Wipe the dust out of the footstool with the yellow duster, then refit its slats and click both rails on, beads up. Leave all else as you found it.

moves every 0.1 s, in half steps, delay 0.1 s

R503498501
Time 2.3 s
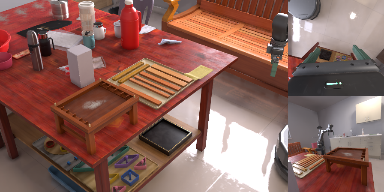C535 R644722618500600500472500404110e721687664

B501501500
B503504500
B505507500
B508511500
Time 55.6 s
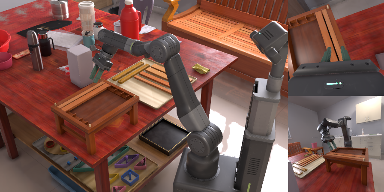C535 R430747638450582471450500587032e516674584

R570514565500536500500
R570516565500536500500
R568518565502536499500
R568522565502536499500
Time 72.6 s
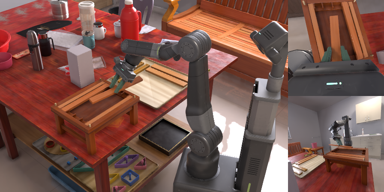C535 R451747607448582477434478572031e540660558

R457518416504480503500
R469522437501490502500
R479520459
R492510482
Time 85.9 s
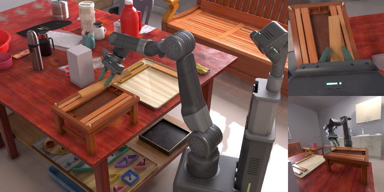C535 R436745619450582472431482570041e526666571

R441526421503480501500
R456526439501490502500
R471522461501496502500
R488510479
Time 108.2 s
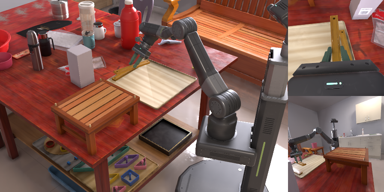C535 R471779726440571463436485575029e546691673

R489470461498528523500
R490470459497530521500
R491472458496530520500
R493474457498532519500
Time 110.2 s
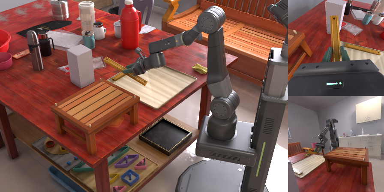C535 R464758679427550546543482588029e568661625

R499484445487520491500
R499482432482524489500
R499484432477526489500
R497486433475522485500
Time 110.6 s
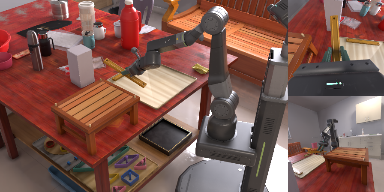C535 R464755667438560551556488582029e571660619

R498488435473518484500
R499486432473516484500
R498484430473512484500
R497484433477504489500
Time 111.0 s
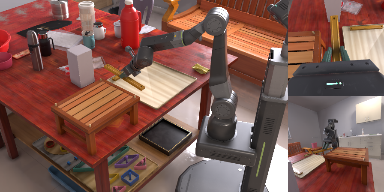C535 R463752653453576545566496575029e571660616

R496484444488498497500
R497488464496496500500
R498494486
hold
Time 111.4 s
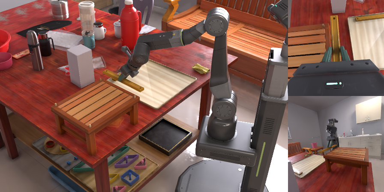C535 R462749643456581538565500576029e571660615

hold
hold
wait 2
R503500501
hold
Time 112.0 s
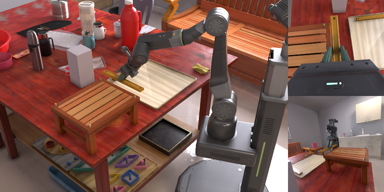C535 R462750643456581538565500576029e571660615

hold
hold
R493500490
R485500478
R479502468
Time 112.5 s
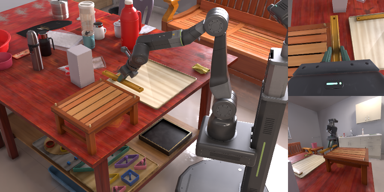C535 R461750641456581538565500576029e570660615

R477502464500498500500
R479502468
R485500476
R492502488
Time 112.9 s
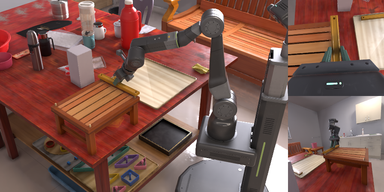C535 R456751634456581538565500576029e566661614

R498506496
R502506499
R502504499
R501502502
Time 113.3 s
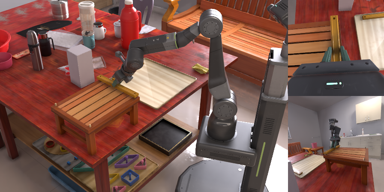C535 R455752634456581538565500576029e565661614

R497502504
R497500504
R497500504
R499502503
R501504502
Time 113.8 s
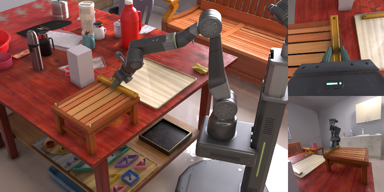C535 R455752634456582538565500576029e564661614

R502506499
R502506499
hold
hold
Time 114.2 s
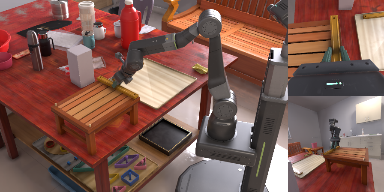C535 R455754634456581538565500576029e563662614

hold
R502502499
R500508500
R501512502
R499512503
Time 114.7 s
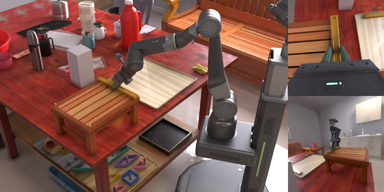C535 R455755634456581538565500576029e563662614

R499518503
R497524504
hold
hold
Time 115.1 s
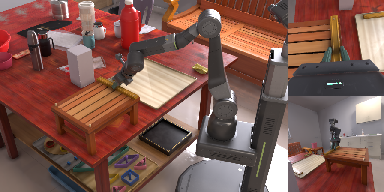C535 R455755634455581538565500576030e562662614

R497518504
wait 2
R499508503
R502500499
R502496499
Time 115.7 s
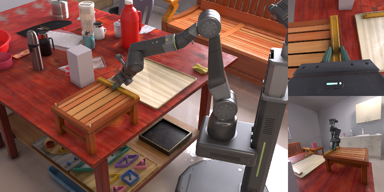C535 R455755634455581538565500576029e563662614

R502492499
hold
hold
R502498499
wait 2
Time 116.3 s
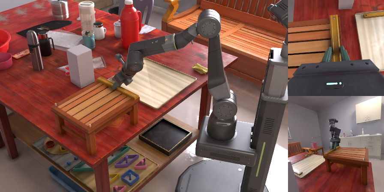C535 R455755634456581538565500576029e563662614

hold
hold
hold
hold
hold
R502498499500500500511
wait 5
R503494501
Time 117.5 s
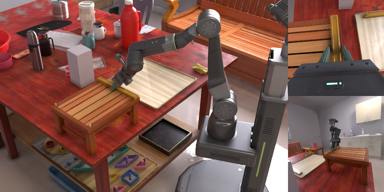C535 R455755634456581538565500576040e563662614

R501474502
R502456508501502502500
R506456532501510502500
R509468558500518500500
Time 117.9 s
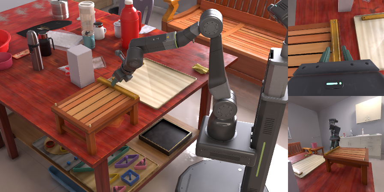C535 R456748637456581539567500574040e566661614

R511488576500528500500
R514506586500534500500
R513518589500536500500
R512522587501536502500
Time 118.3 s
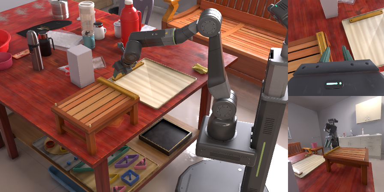C535 R458748654467581548582500557040e562662618

R511526585503536501500
R510526583502536499500
R509528582500536500500
R509530582500538500500
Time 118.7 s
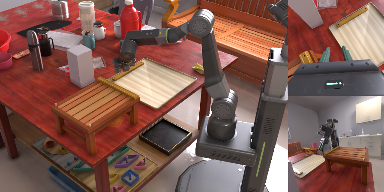C535 R460755673481581555594500533040e554665624

R509530582502538499500
R509530582503536501500
R510530579501536502500
R510530579500536500500
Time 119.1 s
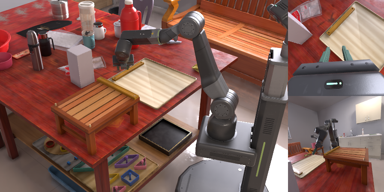C535 R461761691496581559600500505040e544671633

R509530580502536499500
R510532579502536499500
R509530577500536500500
R509530577501536502500
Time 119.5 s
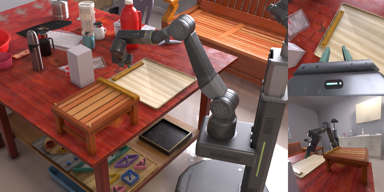C535 R463769708513581557598500478040e534680643

R509530577503536501500
R509532577502536499500
R507532576502536499500
R508530578502534499500
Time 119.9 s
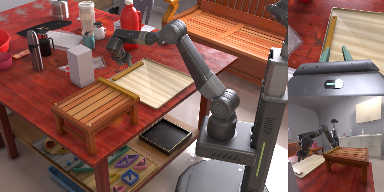C535 R465776725528580552588500453040e526692656

R509530580500532500500
R509530575500526500500
R506526561502516499500
R504516542
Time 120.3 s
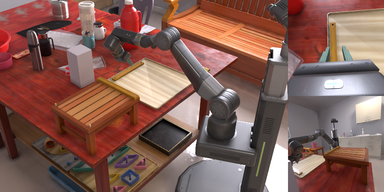C535 R466782741538580546577500437040e521707668

R500506520
R500500504501500502500
R501496497
hold
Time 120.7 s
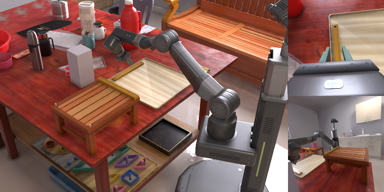C535 R466784744538580546577500436040e521709669

R501500497
R499512498
R500526496
R500538496
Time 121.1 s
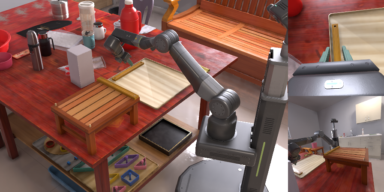C535 R466787744538580546577500436040e520710670

R500542496
R500536496
R501522497
R501510497
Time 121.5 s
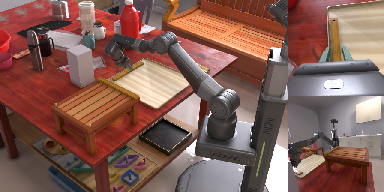C535 R466794743538580546577500436040e519713671

hold
hold
R501496497500500500478
hold
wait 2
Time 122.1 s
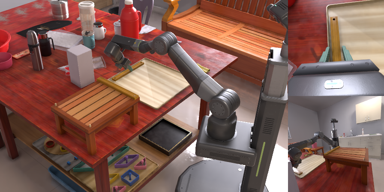C535 R466795743538580546577500436039e519713671

hold
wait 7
R501476497
R499450494500498500500
R496426478500494500500
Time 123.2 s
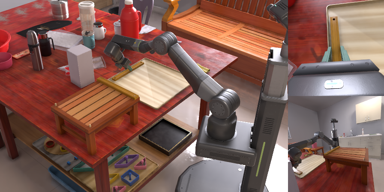C535 R466792743538580546577500436029e519711670

R490414459500488500500
R482414438500480500500
R479422426500474500500
R478430420500472500500
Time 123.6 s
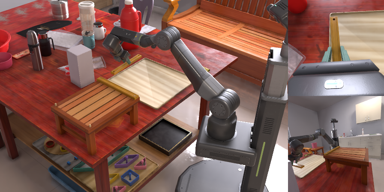C535 R463775733532580550584500446029e523697659

R476432416500472500500
R475436413500470500500
R474438411500470500500
R476440410500470500500
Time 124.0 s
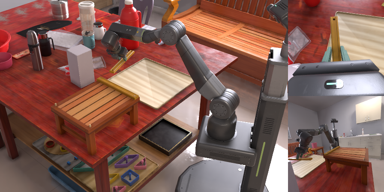C535 R457761715520580556594500466029e529685646

R474442411500472500500
R473446409500472500500
R471450405500470500500
R470458402500470500500
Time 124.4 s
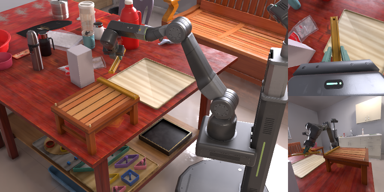C535 R451749696508580559599500487029e535677634

R469468400500470500500
R466484399500470500500
R465492397500470500500
R464498395498470501500
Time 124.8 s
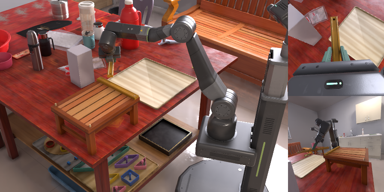C535 R444744674494580560600500510029e537673625

R464500395498470501500
R464502395500470500500
R464502395500470500500
R464502395498472501500
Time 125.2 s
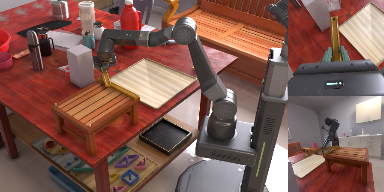C535 R436744651481580557595500532029e537672617

R464502395498470501500
R464504395500470500500
R466506394500470500500
R466506394500470500500
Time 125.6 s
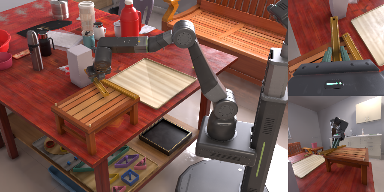C535 R428745628469580551586500552029e535673610

R466506394500470500500
R466506394498470501500
R466508394498472501500
R469508400500478500500
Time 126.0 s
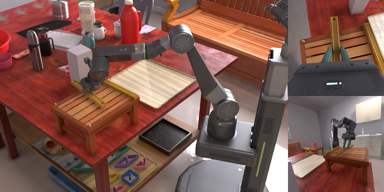C535 R420747605459580543572500569029e531676603

R471506405501484502500
R477504427
R486502451498498501500
R493500477
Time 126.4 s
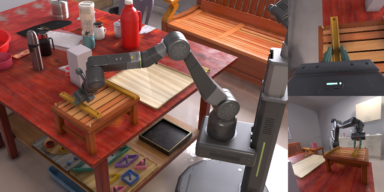C535 R414749587455580540565499576029e526681596

hold
hold
hold
hold
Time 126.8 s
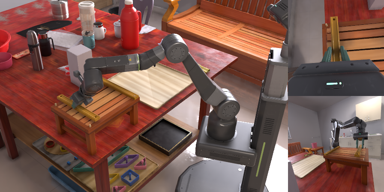C535 R413749585455580539565500576029e525681596

hold
R504498505
hold
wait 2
R490500487
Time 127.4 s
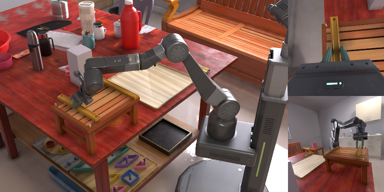C535 R413749585455580539565500576029e526681596

R478502471
R472506464
R478504471
R488504484
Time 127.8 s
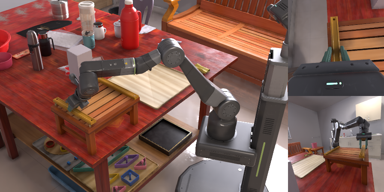C535 R408750579455580539565500576029e520687592

R497504495
R501504502
R502504504
R499502503
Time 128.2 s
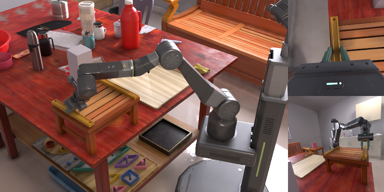C535 R407752578455580539565500576029e519687592

R499498503
R498498505
hold
R500500504
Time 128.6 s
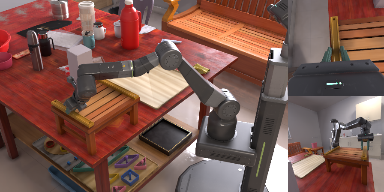C535 R407752578455581539565500576029e518688592

R501502502
R503504501
R503506501
hold
